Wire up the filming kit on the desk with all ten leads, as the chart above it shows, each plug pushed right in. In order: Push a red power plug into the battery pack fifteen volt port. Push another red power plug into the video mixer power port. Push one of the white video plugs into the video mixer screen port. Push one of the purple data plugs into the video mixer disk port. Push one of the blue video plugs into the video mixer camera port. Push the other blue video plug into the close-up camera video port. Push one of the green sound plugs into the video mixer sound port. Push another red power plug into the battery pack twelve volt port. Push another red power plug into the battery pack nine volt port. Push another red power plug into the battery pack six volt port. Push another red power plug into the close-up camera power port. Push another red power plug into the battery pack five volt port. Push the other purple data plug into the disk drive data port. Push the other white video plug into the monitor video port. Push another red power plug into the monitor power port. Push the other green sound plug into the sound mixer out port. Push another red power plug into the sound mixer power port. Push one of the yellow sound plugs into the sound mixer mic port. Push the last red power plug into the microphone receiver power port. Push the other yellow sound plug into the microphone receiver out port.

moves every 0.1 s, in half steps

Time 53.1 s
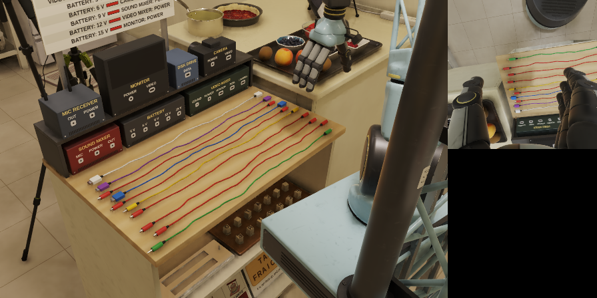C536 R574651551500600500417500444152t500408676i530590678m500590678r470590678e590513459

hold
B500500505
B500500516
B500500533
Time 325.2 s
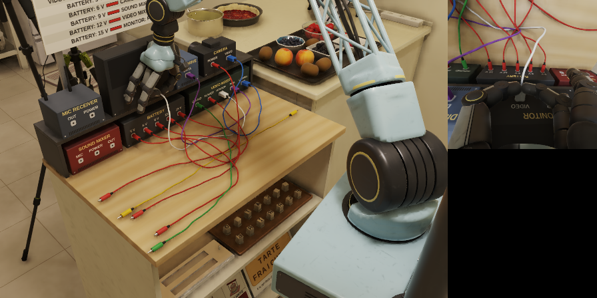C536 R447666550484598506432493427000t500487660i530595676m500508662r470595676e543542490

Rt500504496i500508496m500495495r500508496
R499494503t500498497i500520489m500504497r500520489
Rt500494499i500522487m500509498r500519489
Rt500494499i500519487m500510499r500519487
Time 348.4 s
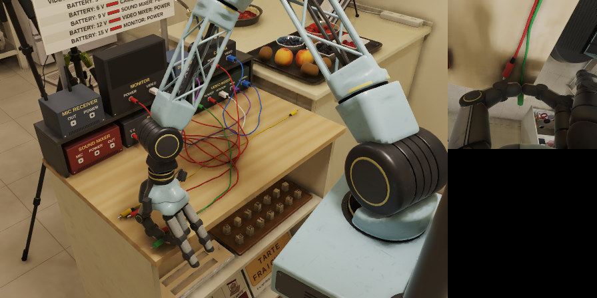C536 R460706435497599484587495452000t500486657i530610669m500508659r470606672e521544481

R512454510t500503499i500498501m500496498r500506496
R516452513t500504499i500496502m500495498r500502498
R514458514i500495503m500494497r500499500
R510470509t500504498i500494503m500493496
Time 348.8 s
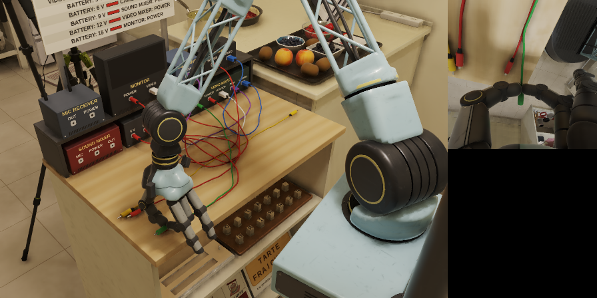C536 R463696437496599485588496452000t500487658i530605672m500508660r470605672e531539482

R507480506t500504498i500495503m500493496
Ri500495502m500494497r500504497
R501498502i500496502
Ri500496502r500505497
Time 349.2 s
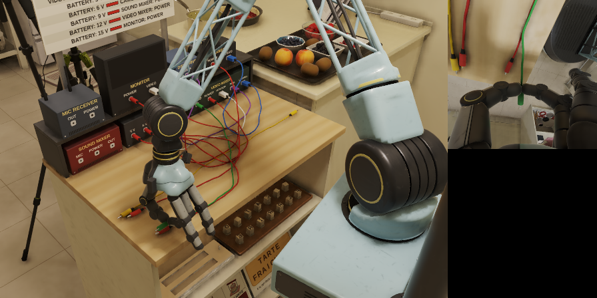C536 R463694438497599484588495452000t500487658i530599675m500508660r470602674e534538482

Ri500496502
hold
R501492502499502498500
R505476502500504500500
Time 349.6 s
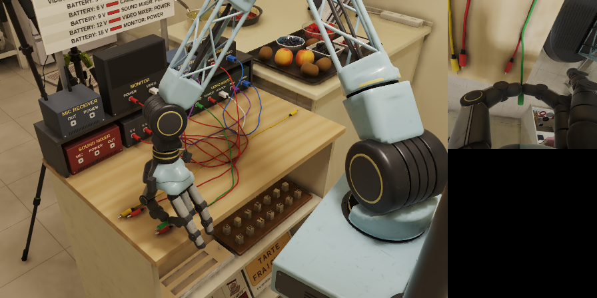C536 R463694438497599484587495452000t500487658i530595676m500508660r470607671e534538482

R505456507500510500500
R502436512500518500500
R494424524500528500500m500493496
R485420535502534499500t500505497m500492495
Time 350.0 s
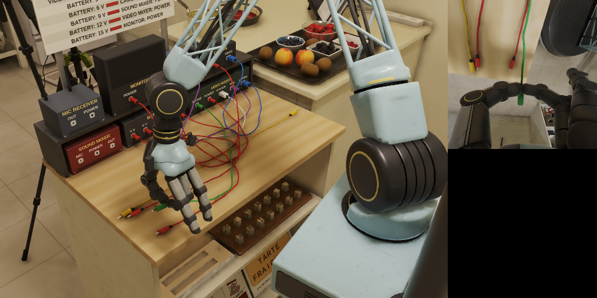C536 R463680442494599485579495439000t500487658i530595676m500508660r470608670e544531477

R475424543501536497500t500506497m500490494
R468432546499538498500t500507496m500489493
R467444548499538498500t500508496m500488493
R467454548502540499500t500509495m500486492
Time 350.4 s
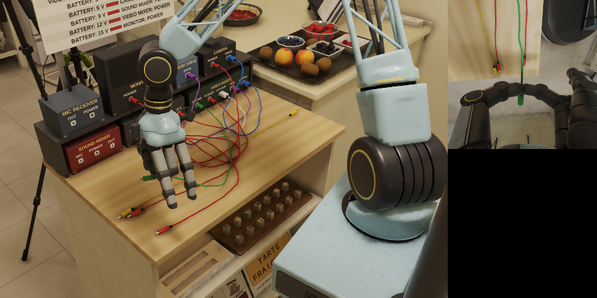C536 R457666451492599487560495420000t500487658i530595676m500508660r470608670e551524472

R464466547502540499500
R464476547502538499500
R467484548501538497500
R466490547501538497500
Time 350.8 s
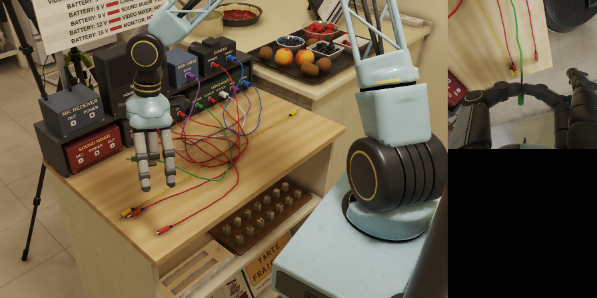C536 R450662461490599491535495406000t500487658i530595676m500508660r470608670e549523468

R465492545502538499500
R466494547502538499500
R468496548502538499500
R468498546502538499500
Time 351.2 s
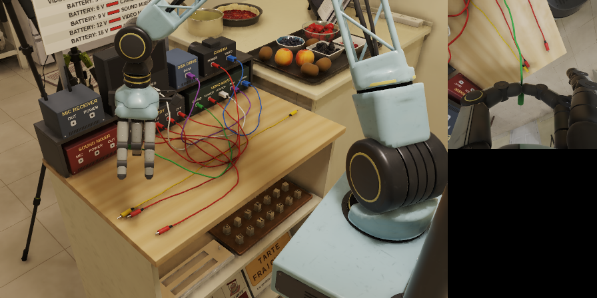C536 R443661470489599494508495400000t500487658i530595676m500508660r470608670e544524467

R468500546502538499500
R468502546500538500500
R468508548500538500500
R468512548502538499500
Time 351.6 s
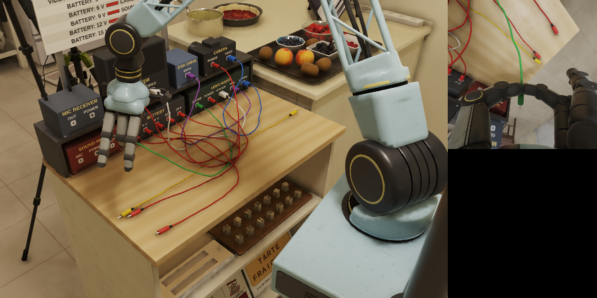C536 R436662480489599496481494402000t500487658i530595676m500508660r470608670e538526468

R468518548501538497500
R471526549501538497500
R472536553500538500500
R474546552500538500500
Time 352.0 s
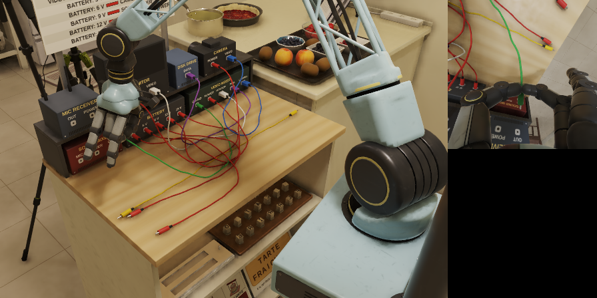C536 R430668490490599499455494411000t500487658i530595676m500508660r470608670e530531470

R475556554500538500500
R476566556502538499500
R481576558502534499500
R487584558502526499500
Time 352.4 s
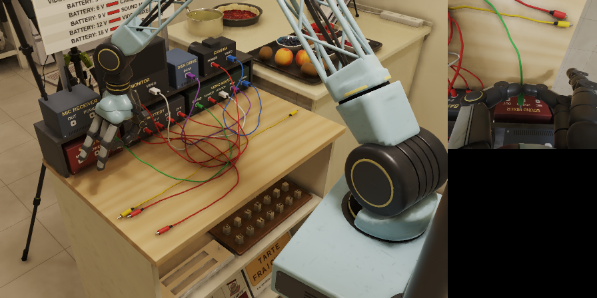C536 R425682501491600501434495425000t500487658i530595676m500508660r470608670e520540475

R491586552501516502500
R497578544
R499564532
R502550523
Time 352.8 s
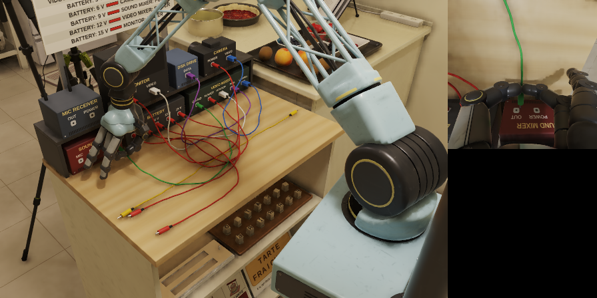C536 R424697510491600501430494429000t500487658i530595676m500508660r470608670e514551482

R502534516e494524517
R502520512t500506496i500499500m500490494e500514513
R502510506t500504498i500498500m500493496e500508506
R503504503i500499500e499502503
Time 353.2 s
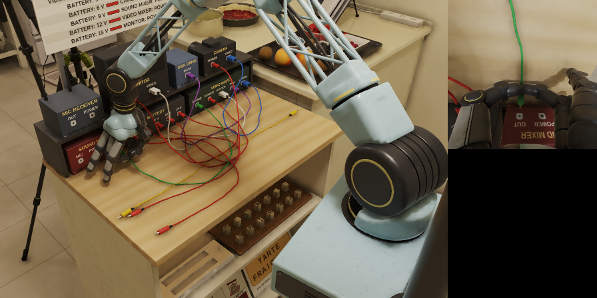C536 R424701512490600502430494429000t500487658i530593677m500508660r470608670e513555485

hold
Ri500501500
hold
R500500500
hold
R497500503
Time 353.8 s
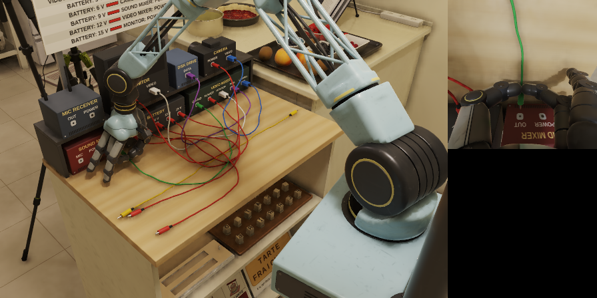C536 R425701512490600502430494428000t500487658i530594677m500508660r470608670e513554485

R491500510
R486502514
R483502517
R485502516
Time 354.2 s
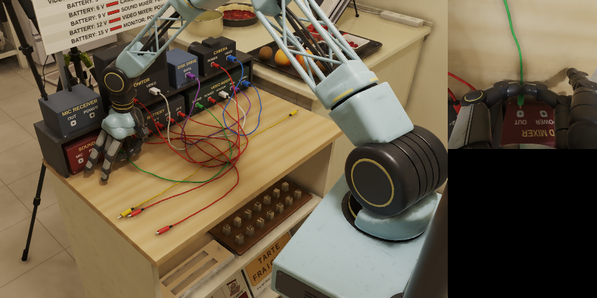C536 R422702515490600502430494429000t500487658i530594677m500508660r470608670e512557486

R486500514
R489502510
R489504510
R491506510
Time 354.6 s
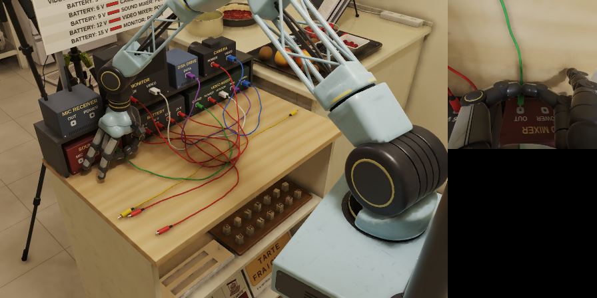C536 R420702517490600502430494428000t500487658i530594677m500508660r470608670e510559487

R492504507
R495500504
R497496503503498501500
R499494503
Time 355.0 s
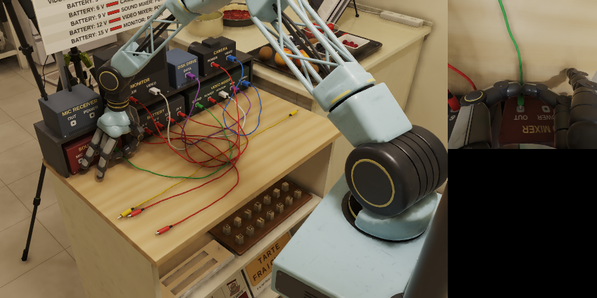C536 R418703518490600502430494428000t500487658i530594677m500508660r470608670e510560487

R498492501503498503500t500505497m500492495
R496492501t500506496m500490494
R497490503503498503500t500507496m500489494
R495490504t500508495m500488492
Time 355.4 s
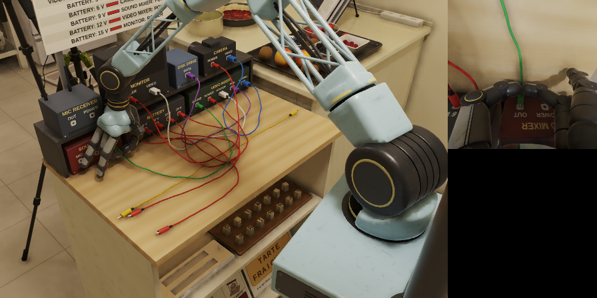C536 R418701518489599504432495427000t500487658i530594677m500508660r470608670e510559487

R495488504503498503500t500509495m500486492
R495488504m500485491
Rt500510494
hold
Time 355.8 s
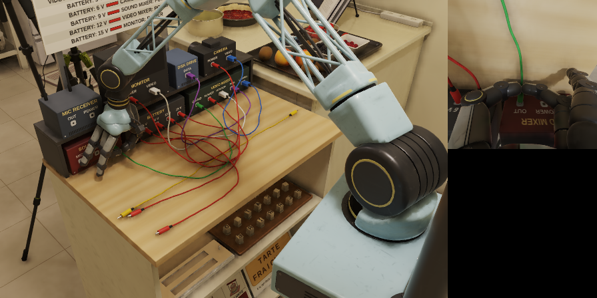C536 R418700519488599505432495427000t500487659i530594677m500508661r470608670e511558486

hold
hold
R493492505503498503500
R488490509507496506500
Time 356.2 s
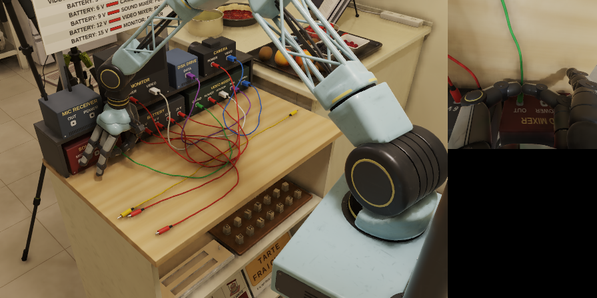C536 R417700519487599505433495426000t500487659i530594677m500508661r470608670e511558486

R484488514507496506500
R483490517504496505500
R486494514
hold
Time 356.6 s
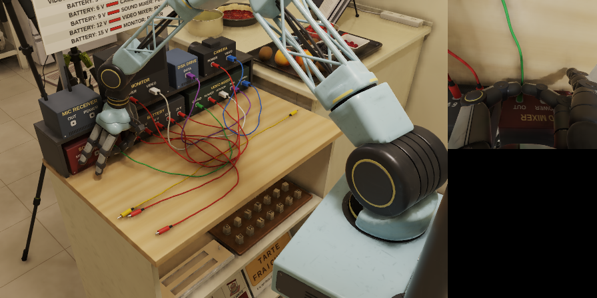C536 R417699520485599506434495425000t500487659i530594677m500508661r470608670e511558486

R487494511
hold
R490494512
R488494513
R489494510
R492494507
R497494503i500501500
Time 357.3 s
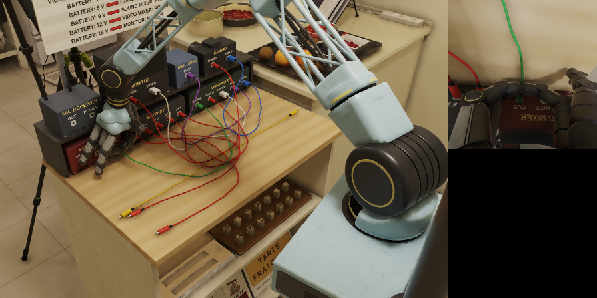C536 R417700520485599507434495425000t500487659i530594677m500508661r470608670e511557486

R497494503t500506495i500508496m500490493r500504497
R497494503t500499498i500517491m500501497r500510493
Rt500494500i500527482m500509499
R497494503t500493500m500510500r500516487
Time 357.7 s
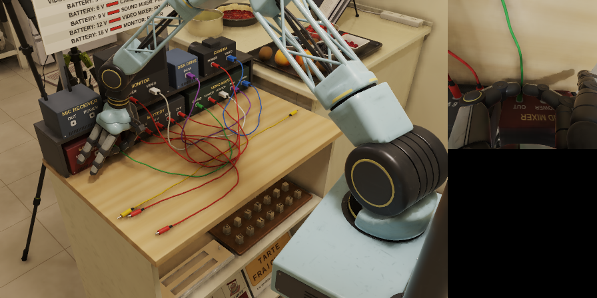C536 R417699520485599507434495425002t500485658i530612667m500510659r470613667e511557486

Rt500494500i500513490r500512490
Rt500495500r500508493
Ri500502498m500501500
R501500497t500500499
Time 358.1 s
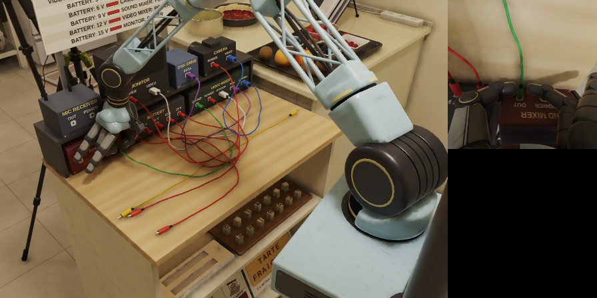C536 R416699520484598507434495425016t500479658i530624657m500518660r470625657e511557486

R503492497t500501500
R504482494
R506474487
R508470476
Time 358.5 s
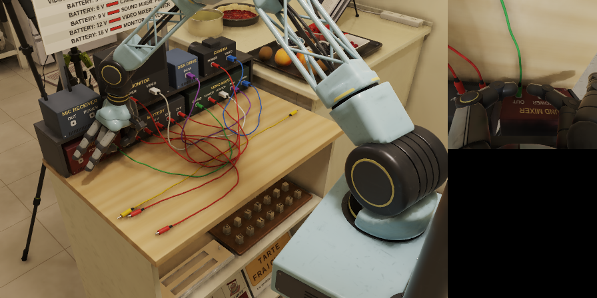C536 R417695518484598507435495425015t500480658i530624657m500518660r470625657e512554484

R513458461
R518442449500498500500
R517424443500486500500
R514416439499474498500
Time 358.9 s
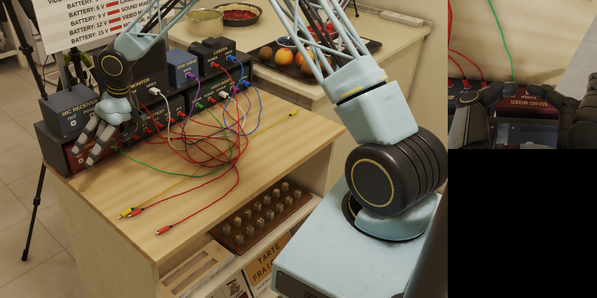C536 R420682508483598507440495420015t500480658i530624657m500518660r470625657e517544478

R509416443497466499500
R505420449497462499500
R508430457497460499500
R510440458497458499500
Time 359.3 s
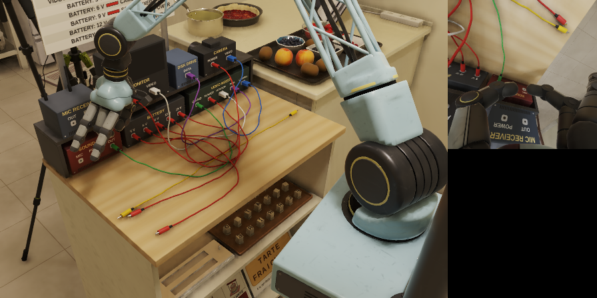C536 R422669499483598503459495409015t500480658i530625657m500518660r470625657e527535475

R516450456497458499500
R519460453499460498500e540486505
R524474449499460498500e538490505
R526482450497460499500e534490505
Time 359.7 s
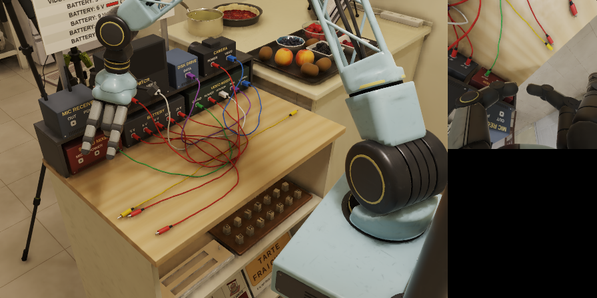C536 R427660487483599497491496400015t500480658i530625657m500518660r470625657e535531474

R530492449497460499500e529492504
R532498448497460499500
R533506445499460498500
R535512445499460498500
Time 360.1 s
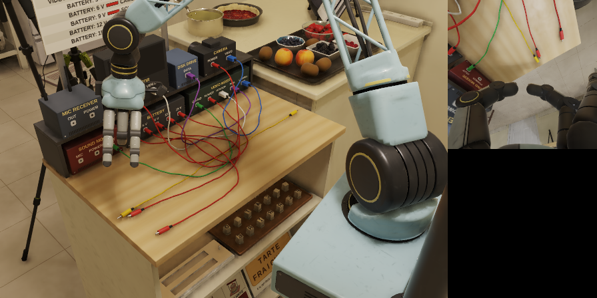C536 R434660477485599493520496402015t500480658i530625657m500518660r470625657e541530475

R537524444497460499500
R538538446497460499500
R535560455498460501500
R529578462500462500500
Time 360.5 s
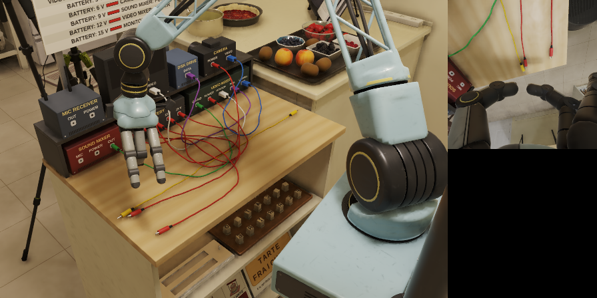C536 R441669466488599489547495412015t500480658i530625657m500518660r470625657e543531478

R518584474499466498500
R508576486499470498500
R501560497500478500500
R501544502500486500500
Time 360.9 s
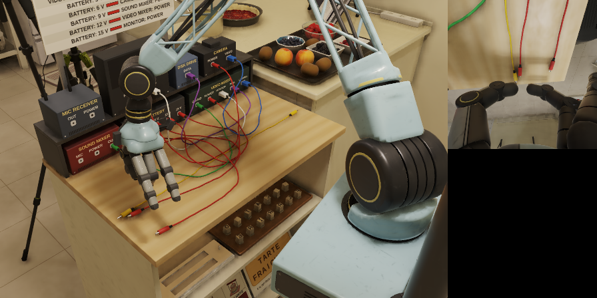C536 R443684464491599486563495422015t500480658i530625657m500518660r470625657e537540486

R498528501500494500500
R498518501
R498510501
hold
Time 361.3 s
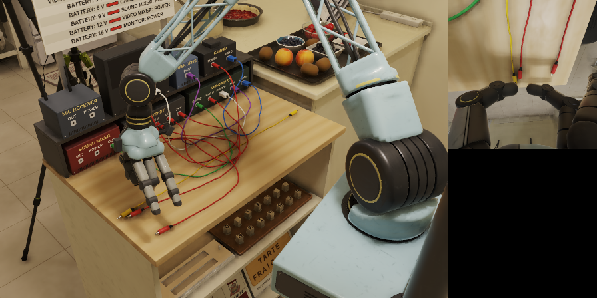C536 R442687464491599486564495423015t500480658i530625657m500518660r470625657e535543488

R501500502
hold
hold
hold
R499512498
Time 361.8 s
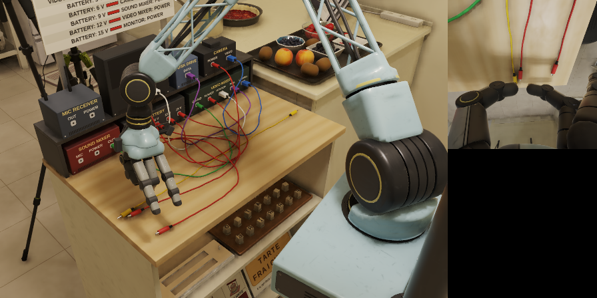C536 R443687464491599486564495423015t500480658i530625657m500518660r470625657e535543488

R499530498500502500500
R499554496500504500500
R498570494500506500500
R499570496
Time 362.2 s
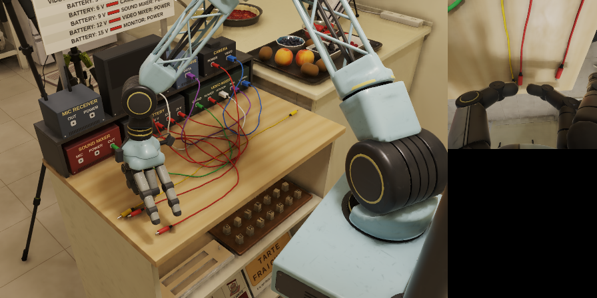C536 R442697464491599486562495422015t500480658i530625657m500518660r470625657e529547489

R499558498
R500542500501502502500
R499532498
R502522499
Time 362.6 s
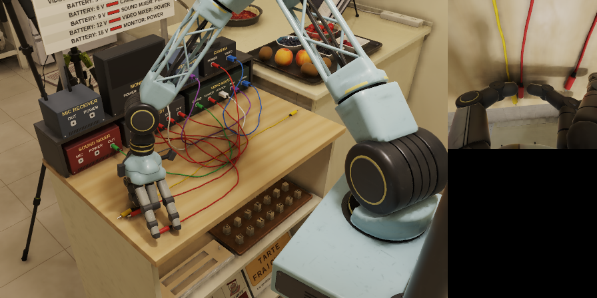C536 R442707463491599486561495421015t500480658i530625657m500518660r470625657e524552490

R500514500
R500508500
hold
R502506499
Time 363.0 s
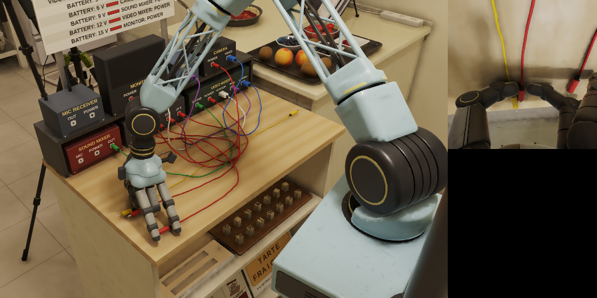C536 R442708463490599487561496421014t500481657i530625657m500518660r470625657e523553490

hold
Rt500499502
hold
Rt500500502m500498500
Rt500503501m500495500
hold
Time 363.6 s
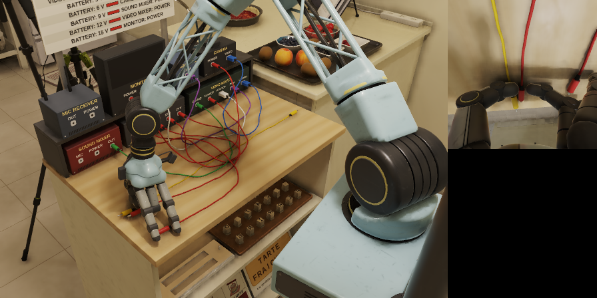C536 R442708464490599487561496421011t500482657i530625657m500516660r470625657e523553490

Rt500499501m500495500
Rt500498501m500495500
Rm500495500
Rm500495500
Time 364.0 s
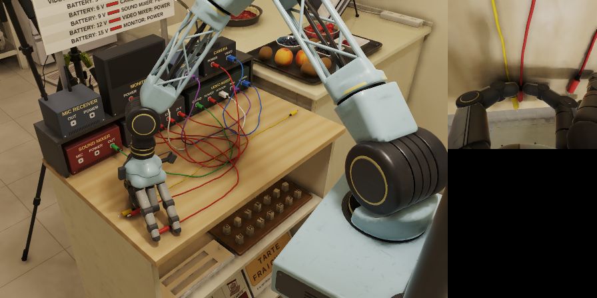C536 R442708464490599487561496421006t500482657i530625657m500511660r470625657e522553490

Rm500495500
Rt500501501m500497499
Rt500505499i500495505m500492495r500497503
Rt500509497i500493506m500487492r500493506
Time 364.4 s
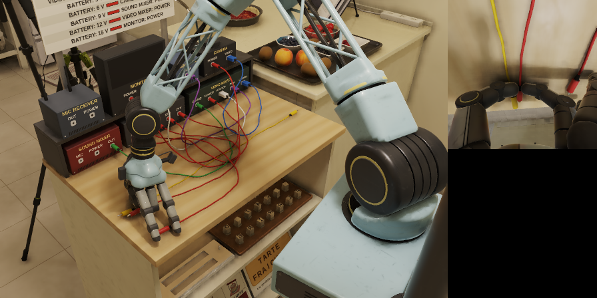C536 R442708463490599487561496421003t500481657i530624658m500508660r470624657e523553490

Rt500510496i500493506m500486491r500492506
Ri500490508r500492506
R504498499t500508497i500492506m500489494r500492506
R502492499t500506498i500494505m500493496r500492505
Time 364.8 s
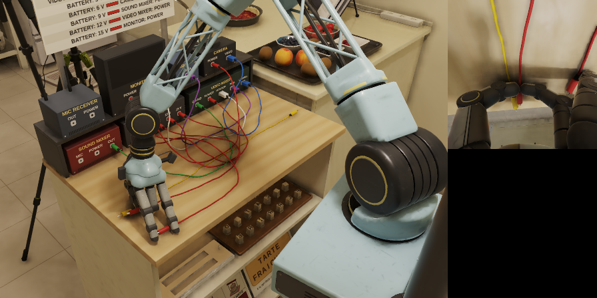C536 R442708463491599486561495421000t500483657i530616665m500506659r470614665e523553490

R503482501t500504499i500497502m500496498r500492505
R503472503i500501499r500496502
R511458507i500505496r500502499
R517452511i500507495r500504498
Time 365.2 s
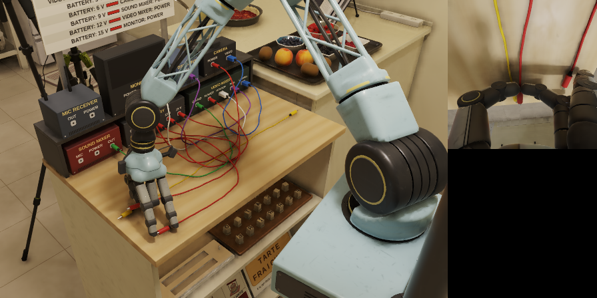C536 R442704464490599487561495421000t500483658i530610669m500506660r470607670e527550490

R517454513
R512462510t500505498i500504497m500493496r500500499
R509476507i500501499r500498501
R506486504t500506498m500492496r500497501
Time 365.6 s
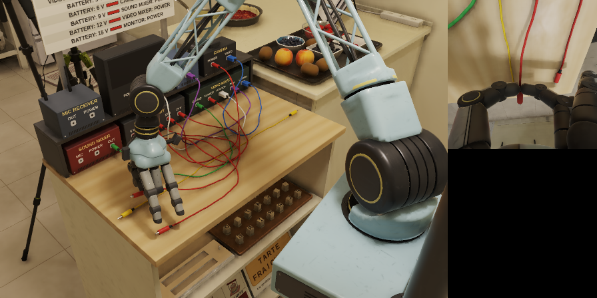C536 R446695466490599487561495421000t500483658i530616665m500507660r470610668e534545489

R503494501t500506497i500499501m500491495r500497502
Rt500507497i500497502m500490495r500496502
Ri500496503m500489494r500496503
hold
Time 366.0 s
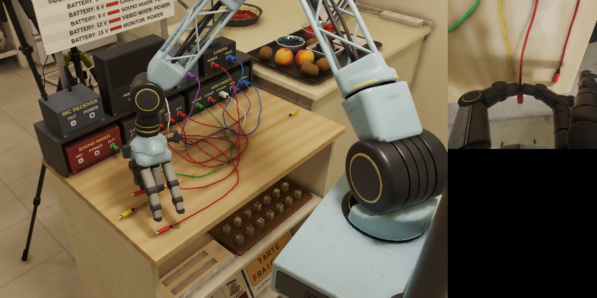C536 R446694466490599487561495421000t500484658i530613667m500506660r470606670e534544489

R500498500t500508496i500496503m500487493r500496503
R500488500500504500500t500509495m500487492r500495503
R502472499500508500500
R500456500502518499500
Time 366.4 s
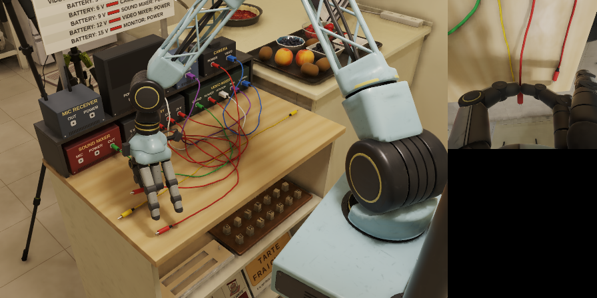C536 R446692466490599487559495419000t500484658i530609669m500506660r470601674e535543488

R497444503501526497500t500506497i500501499m500492495
R488434509501534497500t500504498i500504497m500494497r500504497
R481428518501538497500i500505496r500508495
R474426522502540499500t500504498i500503498r500509494
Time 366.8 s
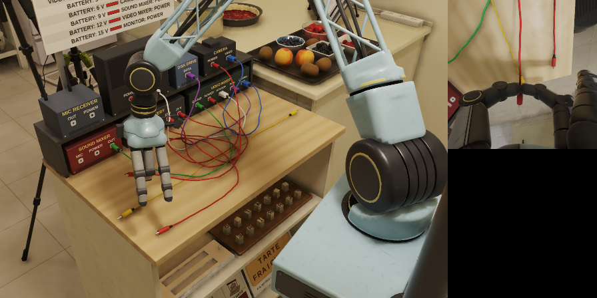C536 R444679468489599490539496408000t500485658i530612667m500506660r470604672e539534479

R469432526499540498500
R465440532499540498500t500505497i500499501m500492495r500502499
R462450535501540497500i500500499
R462462535501540497500t500506497i500501499m500491495r500498502
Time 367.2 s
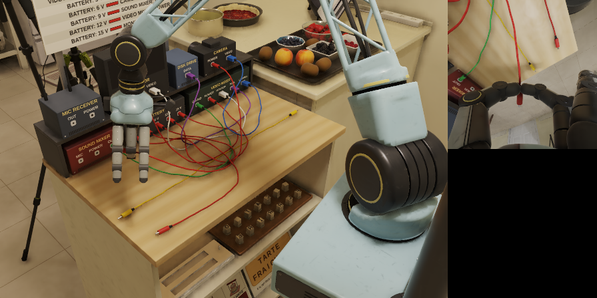C536 R438667474488599493515495401000t500485658i530613667m500506660r470610668e539529472

R461476533501540497500i500499500m500490494r500497502
R462494537501540497500t500507496i500494504r500496503
R462506537502540499500m500489493r500496502
R466520536502540499500t500508496i500493504m500488493r500495502
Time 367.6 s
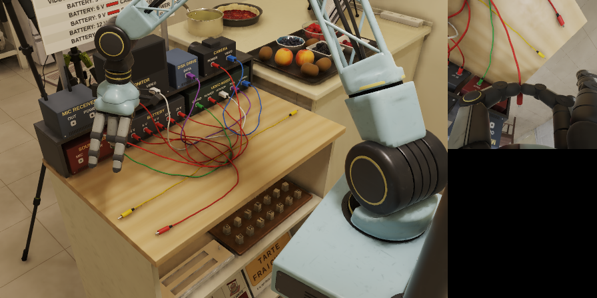C536 R429664481488599497482495402000t500485658i530609669m500506660r470606671e532530470

R468532535501540497500i500495503m500487492r500496502
R468544535501538497500t500508495i500494503m500486491r500496502
R468552535502538499500t500509495i500494503r500496502e451536512
R471558536502540499500i500494503m500485490r500495502
